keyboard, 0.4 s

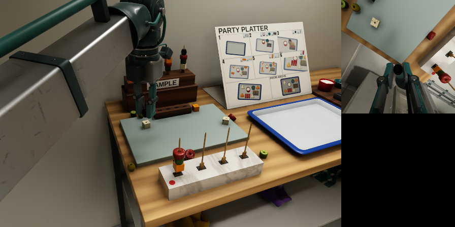R -54 300 516, 0 100 0, 87 0 -49, 18. Base. Camera 442, 1 52 86, 100 -3 0

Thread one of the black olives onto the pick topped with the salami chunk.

> d49 r32 s66 x4
